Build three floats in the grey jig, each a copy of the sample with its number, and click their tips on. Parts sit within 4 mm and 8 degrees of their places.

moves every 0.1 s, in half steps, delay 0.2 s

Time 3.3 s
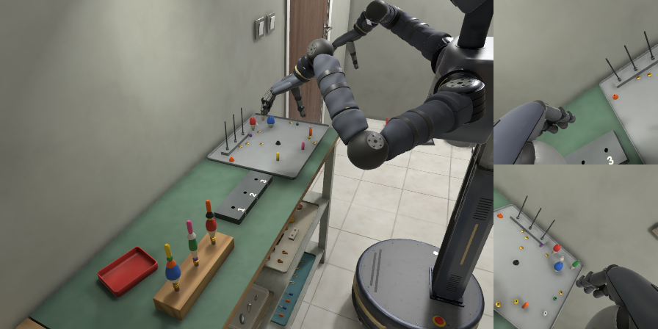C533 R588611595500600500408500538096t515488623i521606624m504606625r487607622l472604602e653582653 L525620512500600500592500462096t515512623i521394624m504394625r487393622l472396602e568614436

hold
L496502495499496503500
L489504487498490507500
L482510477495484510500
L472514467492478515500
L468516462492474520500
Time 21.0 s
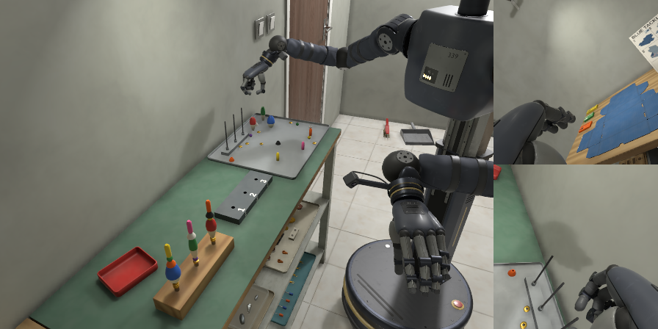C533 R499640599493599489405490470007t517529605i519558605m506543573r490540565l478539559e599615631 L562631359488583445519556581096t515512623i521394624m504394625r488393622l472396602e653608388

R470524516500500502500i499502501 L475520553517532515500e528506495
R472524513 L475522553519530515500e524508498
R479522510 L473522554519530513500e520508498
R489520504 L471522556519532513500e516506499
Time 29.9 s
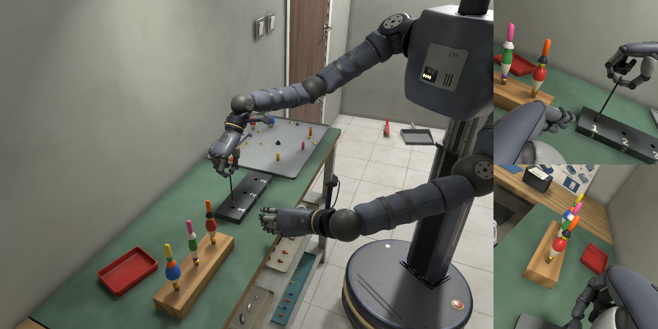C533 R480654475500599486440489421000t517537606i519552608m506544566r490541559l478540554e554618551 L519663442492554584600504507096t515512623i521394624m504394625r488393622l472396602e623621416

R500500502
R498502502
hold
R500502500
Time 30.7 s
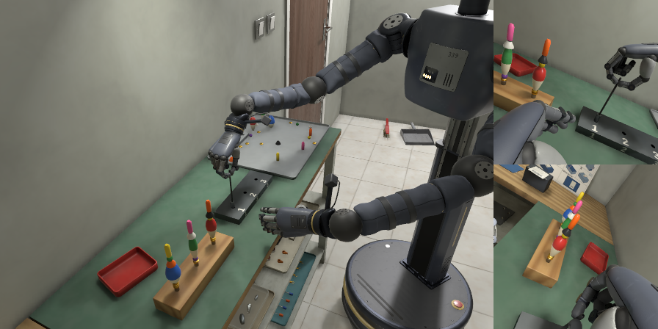C533 R480655475501599486440489421000t517537606i519552608m506544566r490541559l478540554e554619551 L519663442492554584600504507096t515512623i521394624m504394625r488393622l472396602e623621416

hold
hold
hold
R502504500t501504498i500498499
R502508498
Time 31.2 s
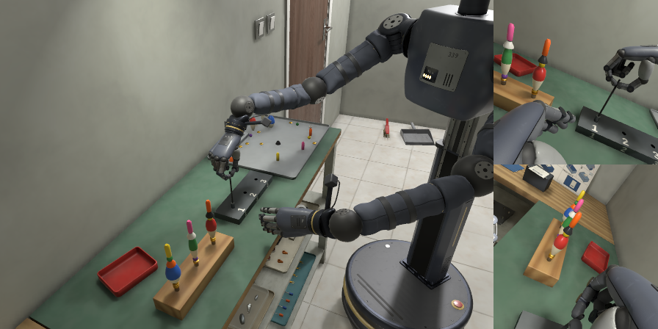C533 R480656475501599486440489421000t517537606i519552608m506544566r490541559l478540554e554619551 L519663442492554584600504507096t515512623i521394624m504394625r488393622l472396602e623621416

R502512498
R502510498
R502506498
hold
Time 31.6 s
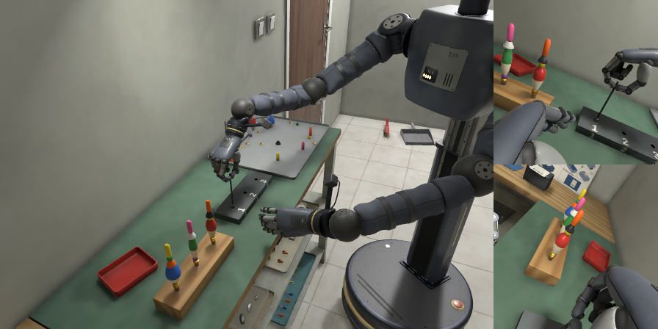C533 R480659474501599486440489421000t518537606i519553608m506544566r490541559l478540554e555620550 L519663442492554584600504507096t515512623i521394624m504394625r488393622l472396602e623621416

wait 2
Rt500501499i500499499
Rt501500500i500499500
Rt500498500i500501500
Rt500497500i500503500
Rt500496500i500504499
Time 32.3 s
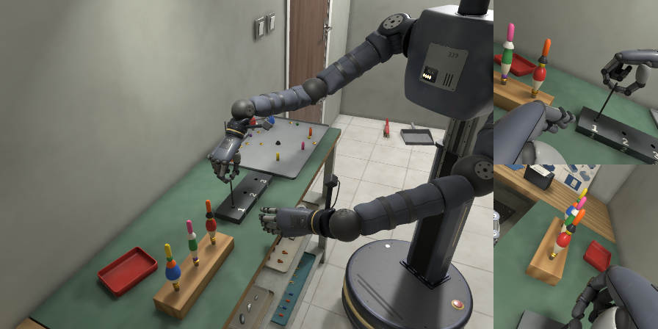C533 R480659474501599486440489421000t518536606i519553608m506544566r490541559l478540554e555620550 L519663442492554584600504507096t515512623i521394624m504394625r488393622l472396602e623621416

Rt500494501i499509500m500500502r500500502l500500501
Rt500497500m500498504l500499503
Rt500499500m500499505l500499504
Rm500500505r500500502l501499504
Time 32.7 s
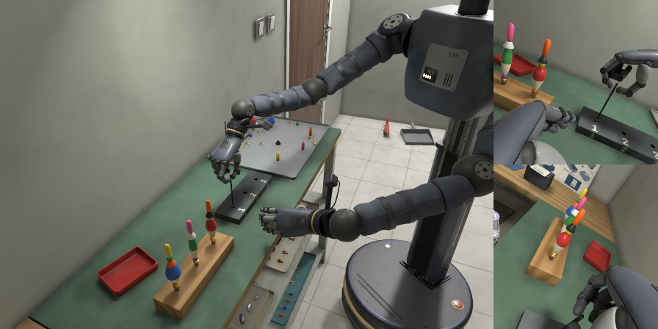C533 R480659474501599486440489421007t518531606i518560608m506544568r490541560l478540554e555620550 L519663442492554584600504507096t515512623i521394624m504394625r488393622l472396602e623621416

Rl500500502
R501490504m500500502r500500502l500500502
R499472508r500500502l500500501
R501462526500502500500m500500501
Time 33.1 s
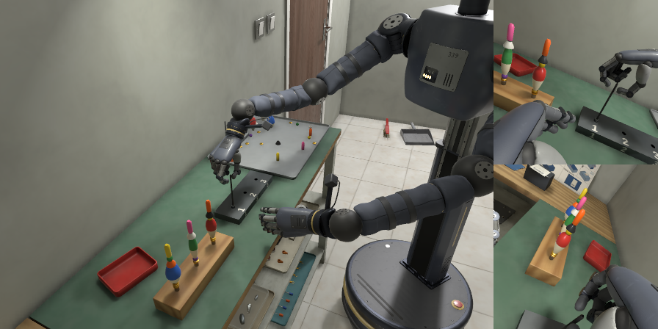C533 R480659474501599486440489421008t518531606i518563608m506544573r490541563l478539559e555619550 L519663442492554584600504507096t515512623i521394624m504394625r488393622l472396602e623621416

R500464555500508500500r500499502
R500476579500512500500
R501486595500514500500
R502494601500514500500
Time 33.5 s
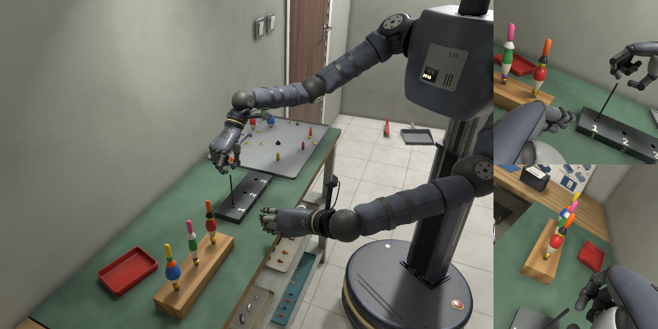C533 R480651483500599486436489424008t518531606i518563608m506543574r490541565l478539559e555621561 L519663442492554584600504507096t515512623i521394624m504394625r488393622l472396602e623621416

R502494603500516500500
R502494601500516498500e519504584
R502492601500516498500
R502492601500516500500
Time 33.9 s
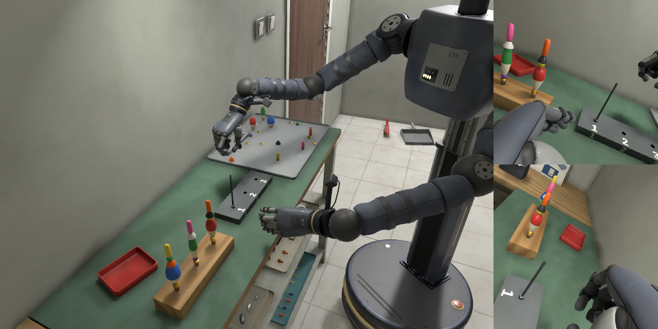C533 R480649505497599486428488432008t518531606i518563608m506543574r490540566l478539559e559624579 L519663442492554584600504507096t515512623i521394624m504394625r488393622l472396602e623621416

R502494601500514500500
R502494601500516498500
R500494602502516498500
R502494601502516500500
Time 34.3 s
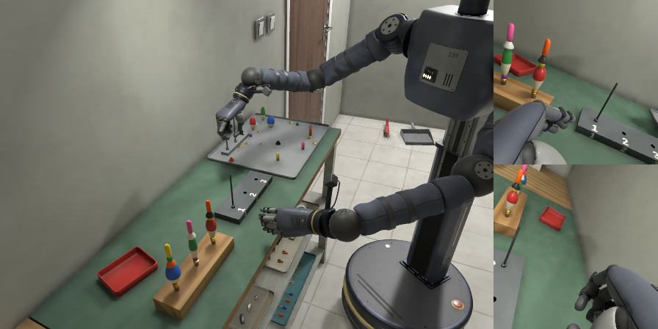C533 R481648528496599486420488441008t518531606i518563608m506543574r490540566l478539559e565623596 L519663442492554584600504507096t515512623i521394624m504394625r488393622l472396602e623621416

R502492601500516500500
R502492603500516500500
R500492604500516500500
R502494601500516498500
